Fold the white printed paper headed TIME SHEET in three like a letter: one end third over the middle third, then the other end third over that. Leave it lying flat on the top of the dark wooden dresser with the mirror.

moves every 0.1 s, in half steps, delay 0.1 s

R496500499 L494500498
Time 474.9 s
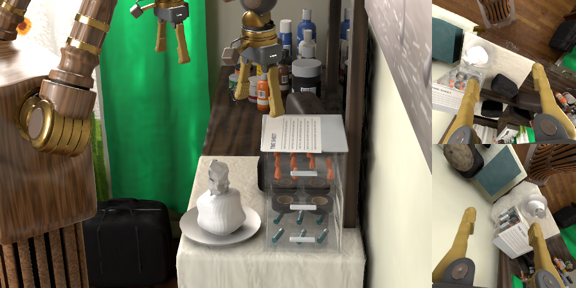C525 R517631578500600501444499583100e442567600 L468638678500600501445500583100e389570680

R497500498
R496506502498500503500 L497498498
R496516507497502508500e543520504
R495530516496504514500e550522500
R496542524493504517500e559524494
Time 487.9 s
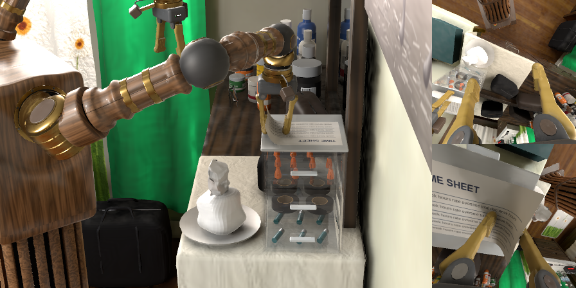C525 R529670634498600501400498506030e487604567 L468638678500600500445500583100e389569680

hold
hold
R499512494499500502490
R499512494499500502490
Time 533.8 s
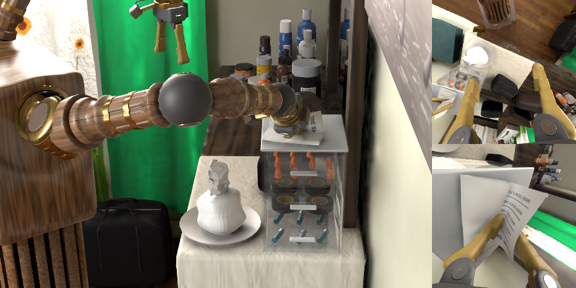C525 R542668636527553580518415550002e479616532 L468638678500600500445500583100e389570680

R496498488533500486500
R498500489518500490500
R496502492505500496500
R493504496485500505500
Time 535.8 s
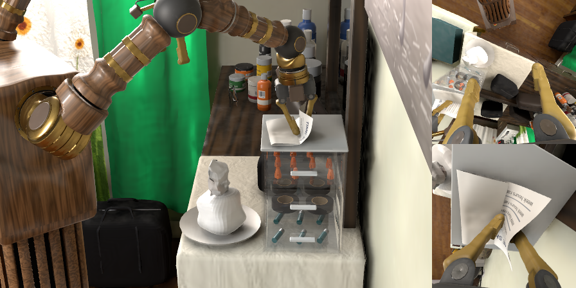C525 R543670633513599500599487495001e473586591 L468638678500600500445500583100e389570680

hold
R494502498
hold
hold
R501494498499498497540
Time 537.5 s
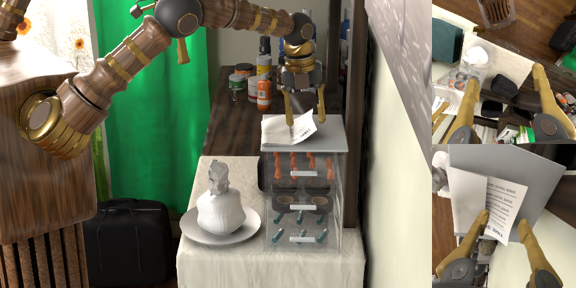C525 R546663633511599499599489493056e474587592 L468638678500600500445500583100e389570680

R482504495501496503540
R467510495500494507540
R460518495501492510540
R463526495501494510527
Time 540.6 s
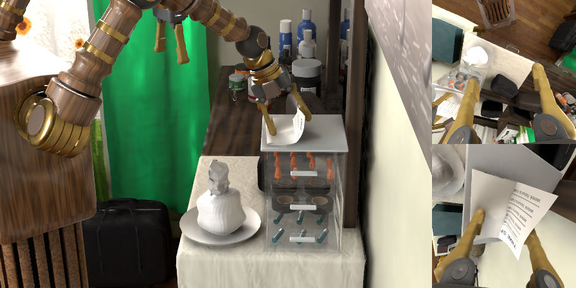C525 R537666633540592499592460497061e457574596 L468638678500600500445500583100e389570680

R501510496499500497490
R501510496499500497490
R501506496499500497497
R499506497
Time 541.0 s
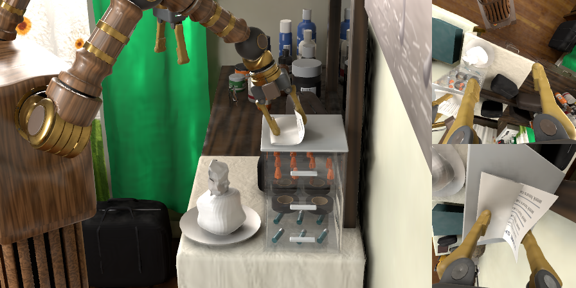C525 R538667633540592499592460497047e457574597 L468638678500600500445500583100e389570680

hold
hold
hold
hold
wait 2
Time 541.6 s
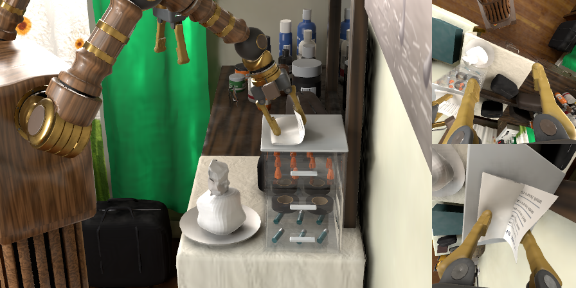C525 R538667633540591499591460497047e457574597 L468638678500600500445500583100e389570680

hold
hold
hold
hold
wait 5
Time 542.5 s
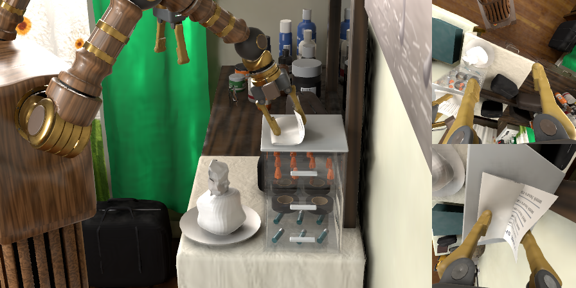C525 R538667633540591499591460497047e457574597 L468638678500600500445500583100e389570680

hold
hold
hold
hold
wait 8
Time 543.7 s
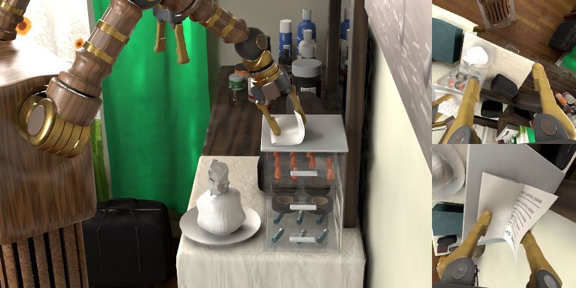C525 R538667633540591499591460497047e457574597 L468638678500600500445500583100e389570680

hold
hold
hold
hold
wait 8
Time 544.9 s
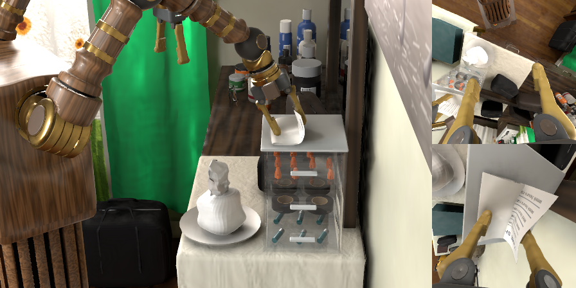C525 R538667633540591499591460497047e457574597 L468638678500600500445500583100e389570680

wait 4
R499508497499500494500
R497512498499500487500
R495514497498500484500
R495514497499500487500
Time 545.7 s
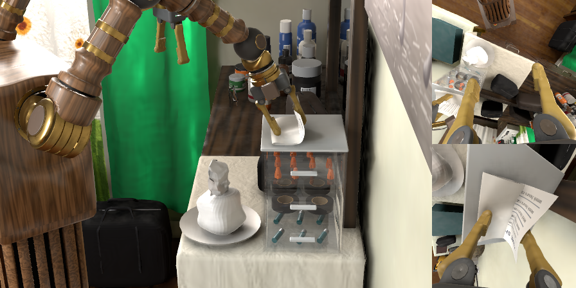C525 R537666633544590499590456497046e454573599 L468637678500600500445500583100e389570680

hold
hold
hold
R498516496500500500490
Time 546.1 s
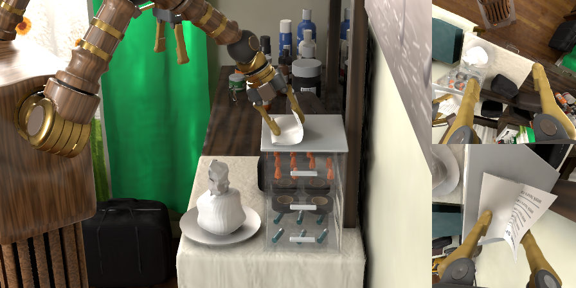C525 R537666633547588499588453497046e453573601 L468638678500600500445500583100e389570680

R498516496500500500490
R499516497500500500490
R501512496499500497490
R501510496
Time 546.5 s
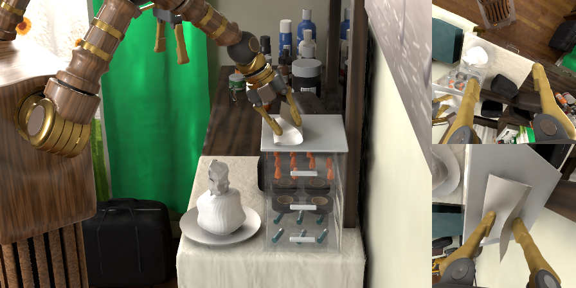C525 R537667633547588499588453497029e453573601 L468638678500600500445500583100e389570680

hold
R499506497500500500500
hold
hold
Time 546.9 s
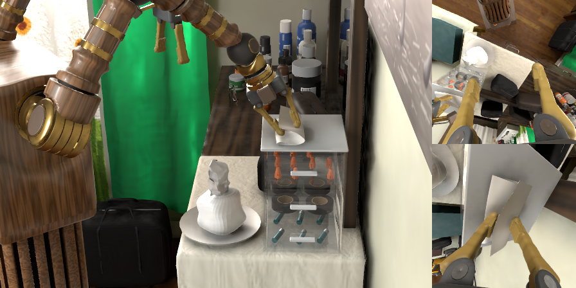C525 R537668633547588499588453497024e453573601 L468638678500600500445500583100e389570680

hold
hold
hold
hold
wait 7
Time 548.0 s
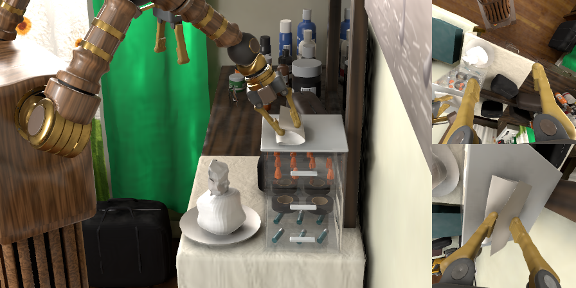C525 R537668633547588499588453497024e453573601 L468638678500600500445500583100e389570680

hold
hold
hold
hold
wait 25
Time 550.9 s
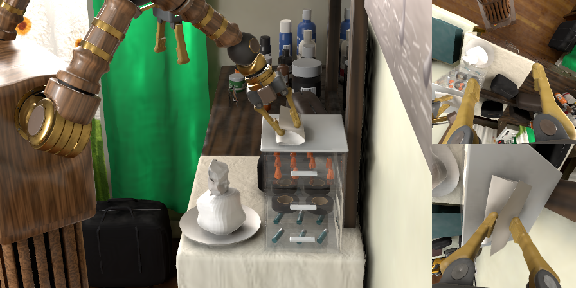C525 R537668633547588499588453497024e453573601 L468638678500600500445500583100e389570680

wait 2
R497506498499500502500
R495506497499500504500
R489508498501500517500
R485510497500500529500
R478512497501500539500
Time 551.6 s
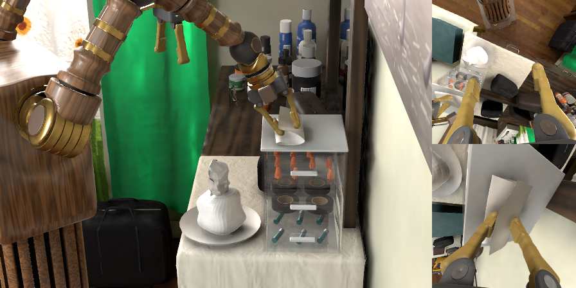C525 R536668633538592499592462498024e456574598 L468638678500600500445500583100e389570680

R473512497501500546500
R471512497503500547500e588564472
R469512496501500546500
R472512496502500540500
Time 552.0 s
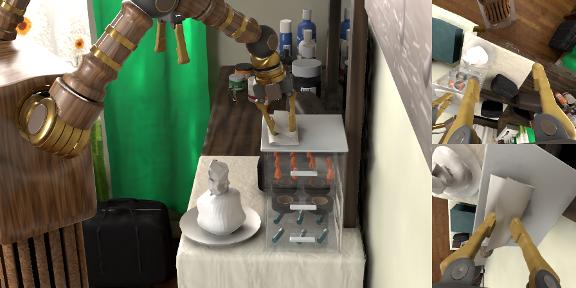C525 R532669633513599500599487497024e466578590 L468638678500600500445500583100e389570680

R474512495500500536500
R481510497501500532500
R486508496500500526500
R491508496501500517500
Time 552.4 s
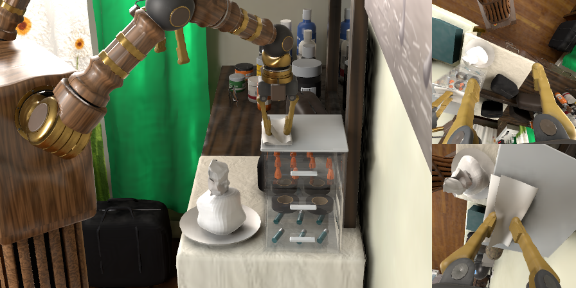C525 R530670633497600500600503497025e471583588 L468638678500600500445500583100e389570680

R493508496501500510500
hold
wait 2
R493488496499500502519
R493464496
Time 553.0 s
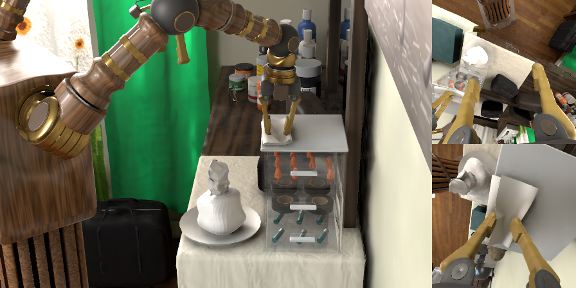C525 R530670633494600500600506497025e472584588 L468638678500600500445500583100e389570680

R495430497499496502500
R497408498500488500500
R501418496499458497500e518524517
R509442494497424493500e526532515
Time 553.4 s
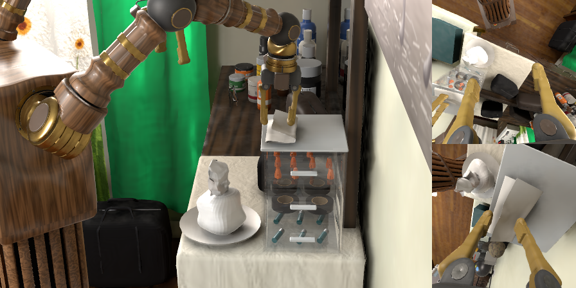C525 R530659633494600500600506501044e470581587 L468638678500600500445500583100e389570680

R517468492497400491500e535540516
R519482493495390489500e537542517
R518490495495388489500
R518492495495386489500
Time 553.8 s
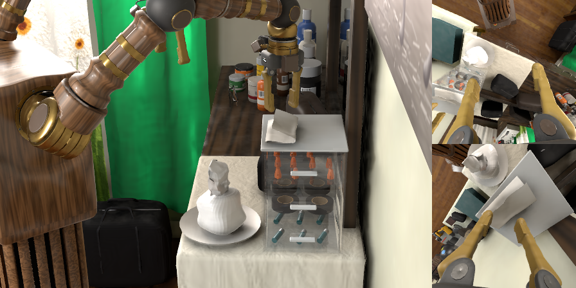C525 R533653632501600496579501561044e471582583 L468638678500600500445500583100e389570680

R518494495496386488500
R518494495496388488500
R515494495498402489500
R512494496498418492500
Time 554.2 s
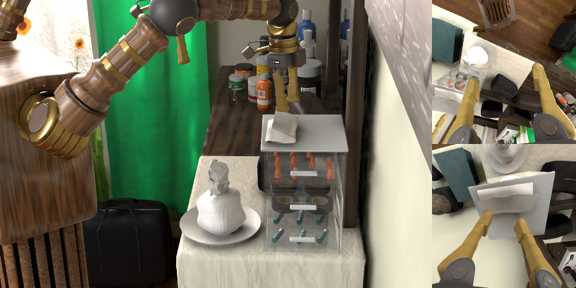C525 R537653632509600497534500594044e473583579 L468638678500600500445500583100e389570680

R507496497499448494500e532538516
hold
R497498498498492499500
hold
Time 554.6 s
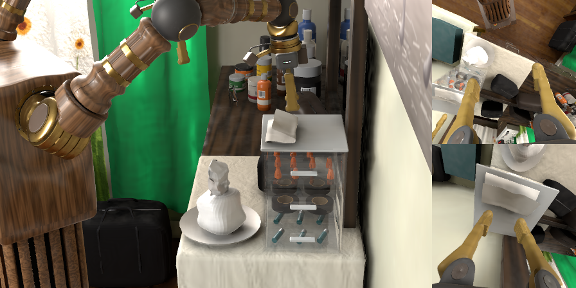C525 R539652632512599500505500600044e474585577 L468638678500600500445500583100e389570680

hold
hold
R498518496501502503466
R501538498500506507500
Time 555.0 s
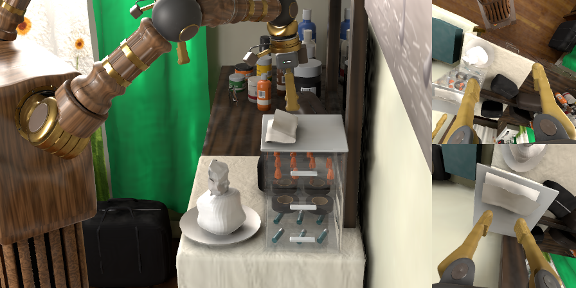C525 R538652632512599499505500600044e474585577 L468638678500600500445500583100e389570680

R506558499500508512500
R506566502501508513500
R503568499501506510500
R499564497498506506500
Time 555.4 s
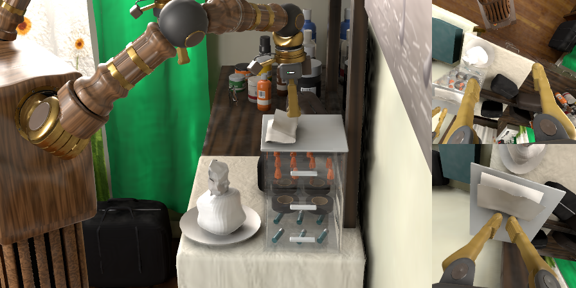C525 R540663633505600499509500600009e479590580 L468638678500600500445500583100e389570680

R498552496496504502500
R495540497494502501500
R485522497
R472510499498498499500
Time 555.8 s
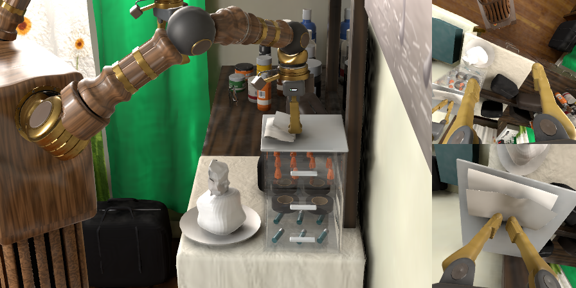C525 R540670633504600497510502599009e480593582 L468638678500600500445500583100e389570680

R462508499500496500500
R458508499e511518517
R458508499499496502500
R461508498
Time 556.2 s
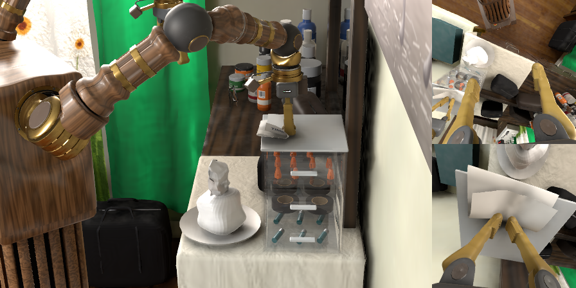C525 R534670634504600498508502600009e479590580 L468638678500600500445500583100e389570680

R472508496
hold
hold
hold
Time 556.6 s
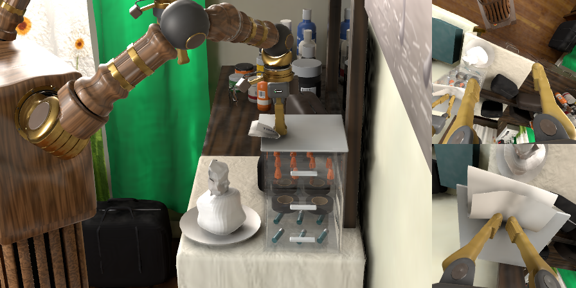C525 R532670634504600498508502600009e478589579 L468638678500600500445500583100e389570680

R493506496497498501540
R493504496498498499540
R495506497498500499540
R497508498500500500529
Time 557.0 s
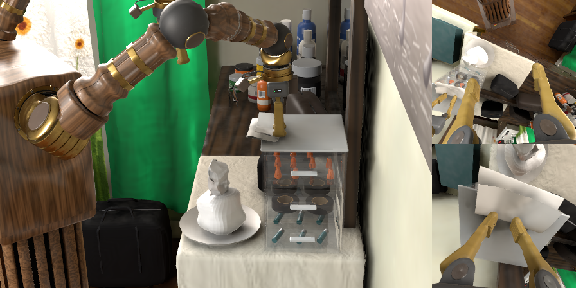C525 R531670634504600498507502600048e477589579 L468638678500600500445500583100e389570680

R498510496504500501500
R498510496507500500500
hold
R496508495503500499500
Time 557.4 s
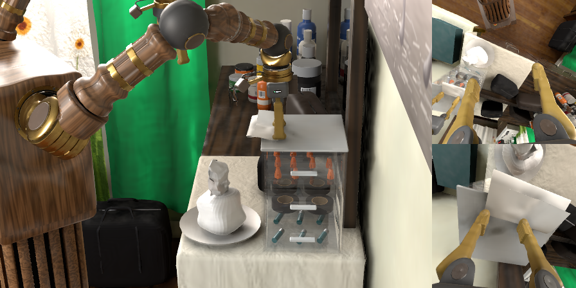C525 R531670634504600501507499600055e477589577 L468638678500600500445500583100e389570680

hold
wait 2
R498510496502502501540
R499512494502502501540
R499512494503500499540
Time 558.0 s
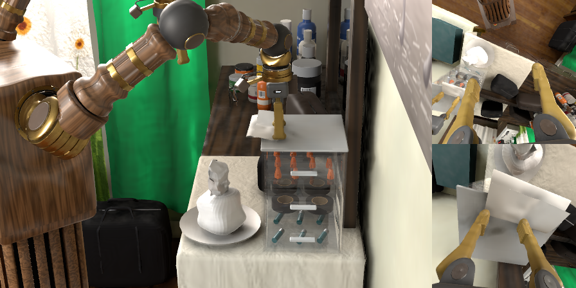C525 R531670634504600501507499600055e478589577 L468638678500600500445500583100e389570680

R499514494503500499540
R499514494503500499540
R499512494502500501540
R497500493500500500539
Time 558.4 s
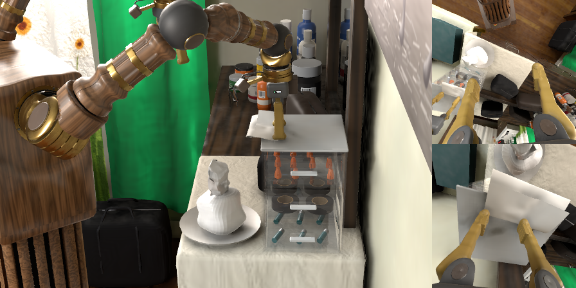C525 R531670634504600501507499600079e478589577 L468638678500600500445500583100e389570680

R497484493
R496458495
R494440498500500500500
R494438498498500499500
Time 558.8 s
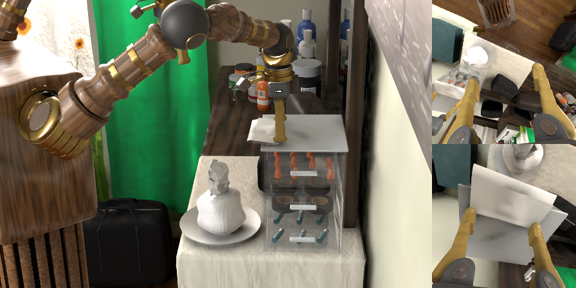C525 R531665634504600501507499600100e476587577 L468638678500600500445500583100e389570680

R495448497
R495466497
R495482497
hold
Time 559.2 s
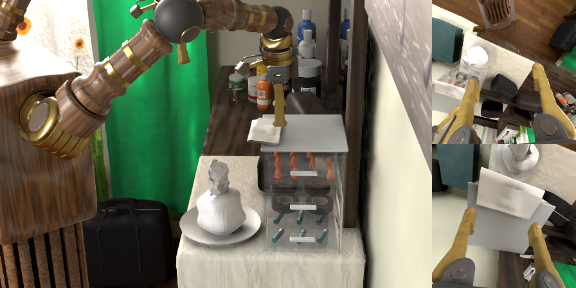C525 R531659634504600500507500600100e474585577 L468638678500600500445500583100e389570680

hold
hold
R488500497492482495460
R476500496483460489460e511516538
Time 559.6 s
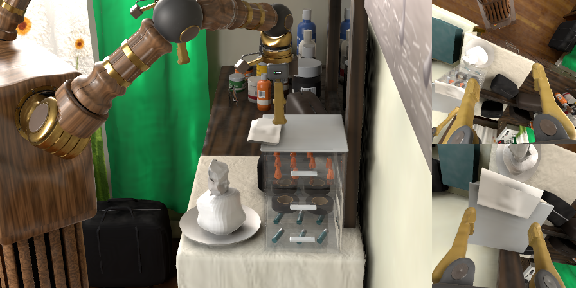C525 R531659634504600500507500600100e474585577 L468638678500600500445500583100e389570680

R464502500476438482460
R457502500471424479460
R454504501469418477477
R454502501468414476500
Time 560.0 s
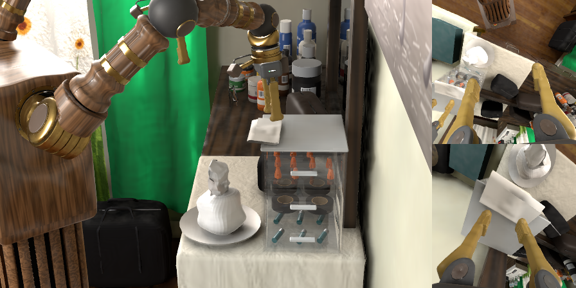C525 R526659634516598490472514595036e470580578 L468638678500600500445500583100e389570680

R456502502468414476500e486490532
R456502502468414476500e487492530
R455502504468414476500e488492526
R453502505466416475500e484490528
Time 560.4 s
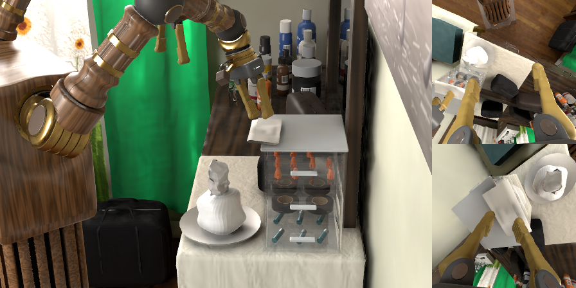C525 R519660635536592485434536566036e464575579 L468638678500600500445500583100e389570680

R456508505466420468500
R461514505464428460500
R470526502466446442500e456492607
R481536500470464430500e458512652
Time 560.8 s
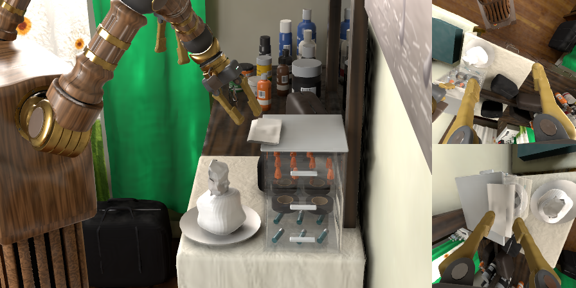C525 R512663636563576489426564519036e455570585 L468638678500600500445500583100e389570680

R504542498478480424500e478544672
R527542499487490429500
R542530499494494451500
R545516496499498473500
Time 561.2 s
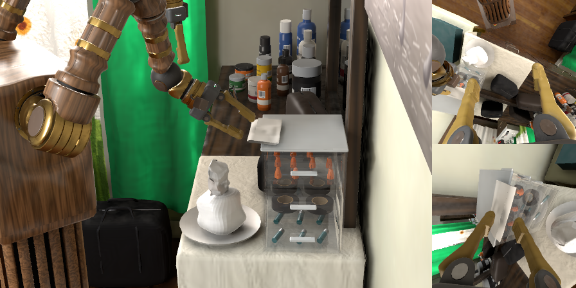C525 R515669636588547488453588505036e450576610 L468638678500600500445500583100e389570680

R532504495
hold
hold
hold
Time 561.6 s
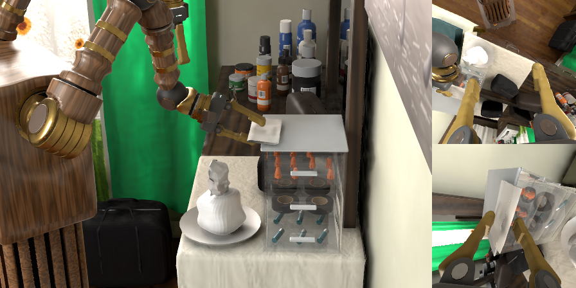C525 R520670635591540489460592505036e452578612 L468638678500600500445500583100e389570680

hold
hold
R497498498500500500464 L478494519
L460490543
L441484569
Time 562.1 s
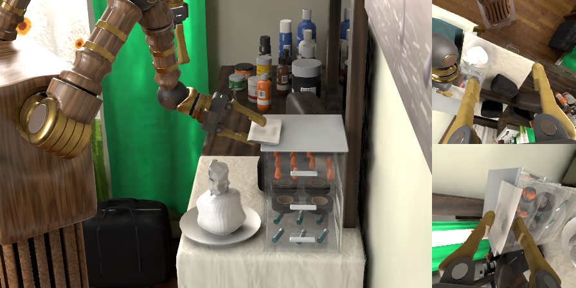C525 R520670635591540489460592505032e452578612 L467637679500600500445500583100e387568682

R491498499 L430482581
R478490500 L426480588
R460484502 L427482586
R437474516 L434482579
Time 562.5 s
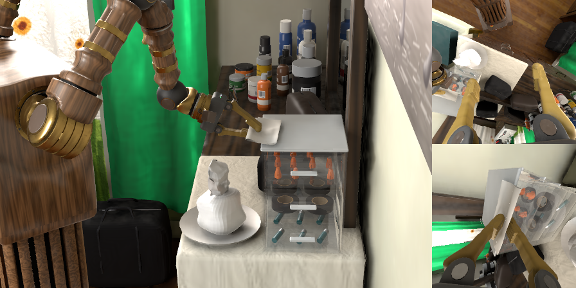C525 R519670635591540489460592505001e451577612 L456635693500600500445500583100e375565690

R418474534 L444486564
R418486566e490518537 L462490540
R430506595e515542550
R446526615501498503500e544566557
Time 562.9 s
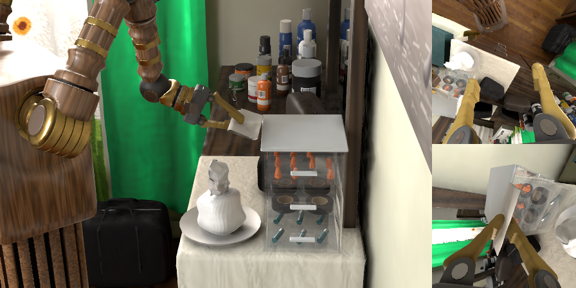C525 R505667645591540489461592505001e445576615 L448633703500600500445500583100e369563694

R456542622501496506500e551582565
R464556617502492508500e562594562
R473570614501488510500e564604559
R486584605500484514500e563608553
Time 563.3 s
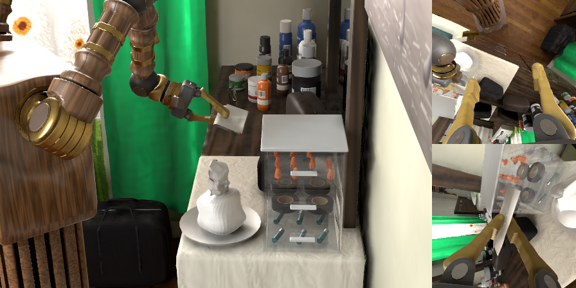C525 R499675665590544492457590504001e451588625 L448633703500600500445500583100e369563694

R496596600501480517500e568618542
R499602595501478520500e562618536
R502604592501478520500e549616535
R502606588501478520500e537616534
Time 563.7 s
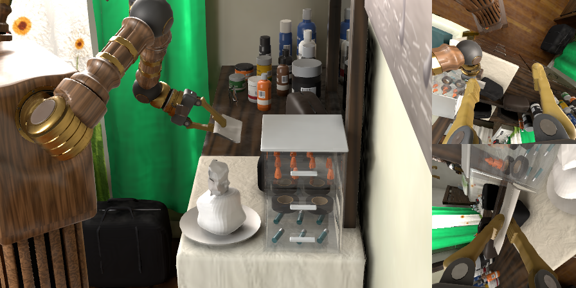C525 R499689680586552500448586499001e459604631 L448633703500600500445500583100e369564694

R501610582501478520500e542632527
R501620568500482522500e539638521
R503626547500486522500e530634517
R502628526500490522500e521626512
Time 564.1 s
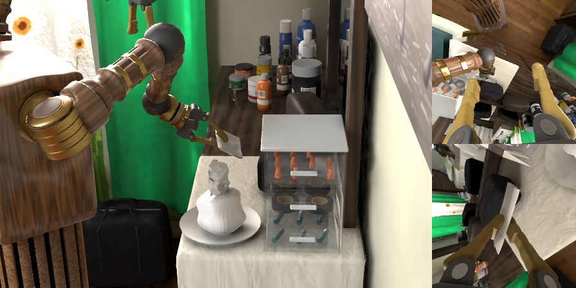C525 R500711695577563508438578493001e464622635 L448633703500600500445500583100e369563694

R498622511498494521500e512616508
R497604501498496518500e509602504
R498580496498498513500e506586499 L497498498
R498546496e504562498
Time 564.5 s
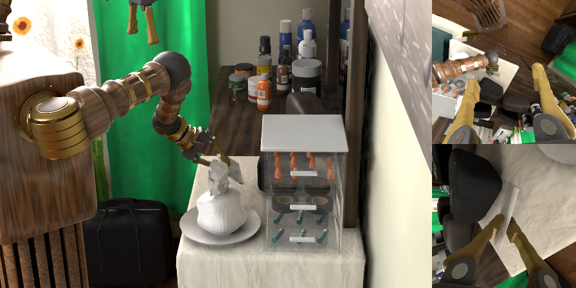C525 R500729697570571509430571490001e466636637 L448633703500600500445500583100e369564694

Re499542502
R496504495
hold
hold
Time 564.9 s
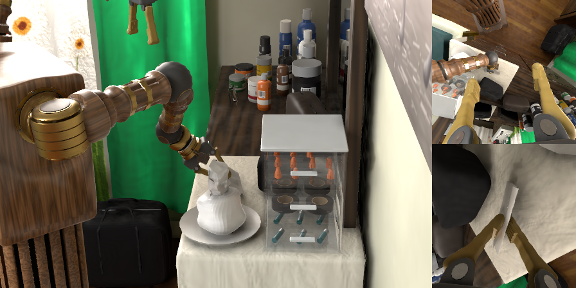C525 R500732696569572509429570490001e466638637 L448633703500600500445500583100e369564694

hold
hold
hold
L493496496
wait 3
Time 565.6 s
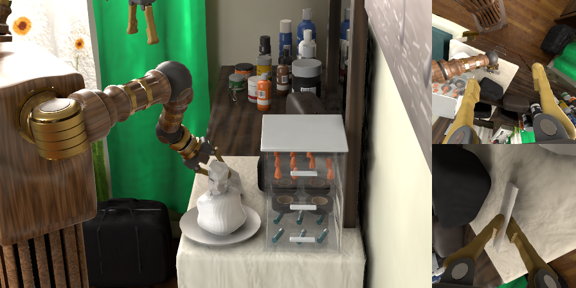C525 R500732696569572510429570490001e466638637 L448632703500600500445500583100e368564693

hold
R497498498500500500525
hold
R495498497
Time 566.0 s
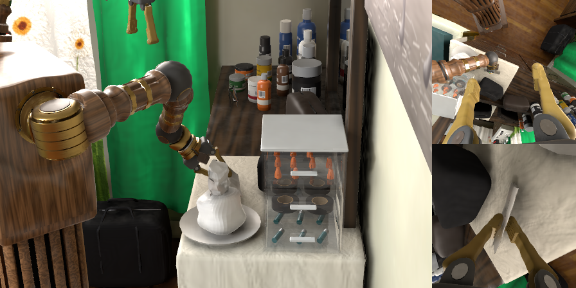C525 R500732696569572510429570490026e466638637 L447632703500600500445500583100e368564693

hold
R496498495
R496500495499500509500
R495502497498500518500
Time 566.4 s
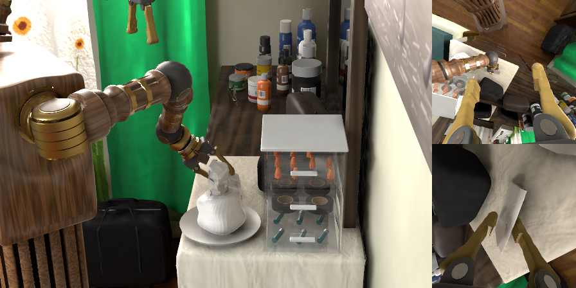C525 R500732696569572509429569490026e466638636 L447632703500600500445500583100e368564693

R493506496496500531500
R491508496494500542500
R492510495494500549500
R487508494494500553500
